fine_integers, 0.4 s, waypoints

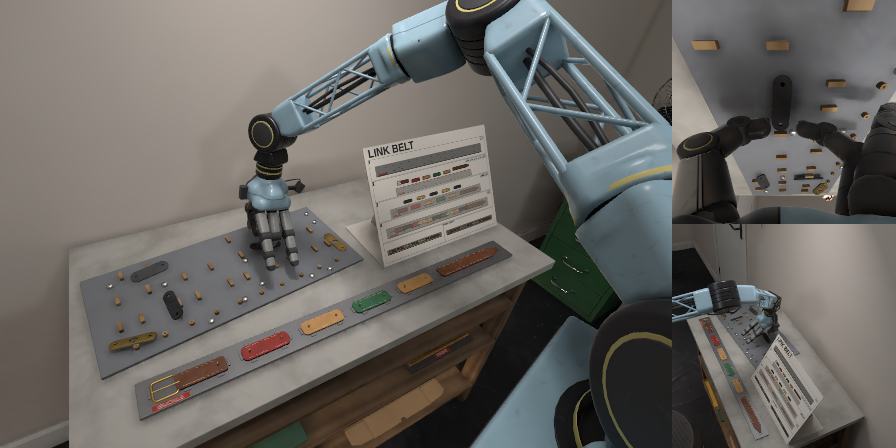R 801 -71 45, 0 19 -98, -99 17 4, 30, tips 0 -28 158, 30 122 159, 0 25 160, -30 125 157. Camera 161 298 633, 57 -57 -59, -67 -74 6
80055,-7146,4515,-19392,23044,2274,3017,0,-2822,15766,3034,12215,15932,0,2525,15981,-3034,12473,15674

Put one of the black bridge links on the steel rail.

80064,-7218,4331,-19359,23017,2293,3024,0,-2889,15791,3034,12568,15587,0,2535,15973,-3034,12484,15664
